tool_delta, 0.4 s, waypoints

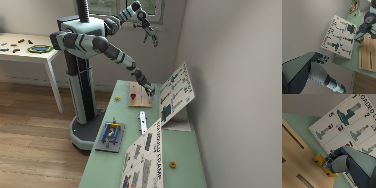R 101 735 980, 1 100 1, 100 -1 0, 3, tips 13 34 104, 18 50 106, 3 49 105, -9 34 56. L 92 462 1253, 0 100 0, -81 0 58, 81, tips 13 10 103, 18 -89 104, 3 -89 105, -11 -90 102. Base. Camera 792, 3 60 80, 100 -6 0

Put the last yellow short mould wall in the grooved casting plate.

R500500491500500500497t499506498i500496499m500497499r500500500 L500500500500500500500 B500500500
